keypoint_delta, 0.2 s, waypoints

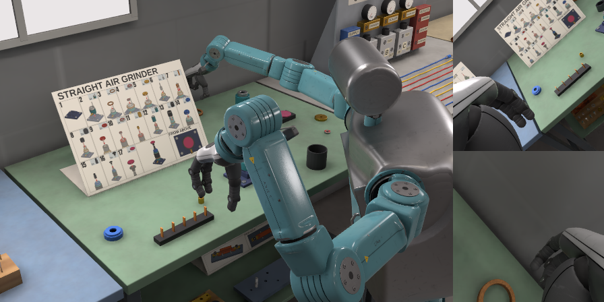R -122 793 1867, 0 100 1, -76 -1 65, 37, tips 15 11 113, 16 82 115, 6 43 74. L -21 570 877, 0 100 1, 66 0 -75, 56, tips 15 -12 124, 21 -82 125, 4 -83 125. Base. Camera 861, -1 48 88, 100 1 0

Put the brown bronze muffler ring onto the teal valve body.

R499539499500500501500500501t500500501i500500500m500500500 L500500500503500497497500504t500500500i500500500m500500499 B500500500
